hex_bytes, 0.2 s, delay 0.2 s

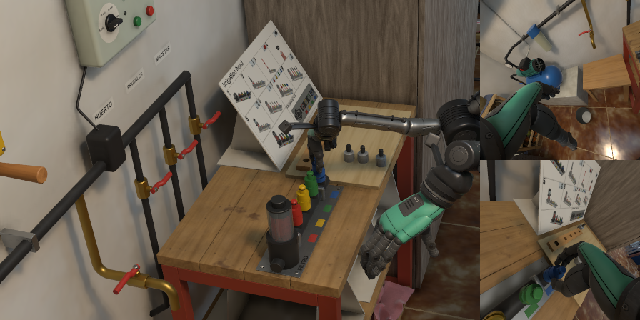R 77 1114 1685, -2 100 -1, -8 1 100, 27, tips 15 26 124, 24 68 126, 6 68 125, -10 43 56, -22 42 51. L 177 895 1039, 1 100 0, 99 0 15, 96, tips 15 12 123, 21 -106 124, 4 -106 125, -13 -107 122, -28 -104 102. Base. Camera 1970, -6 54 84, 99 11 0

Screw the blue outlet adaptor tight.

7FD8088028107E62AAAA98008008008008008008008008008027EF8377FA7F6823800800800800800800000800800800800800800800800800800800800800800800800800800
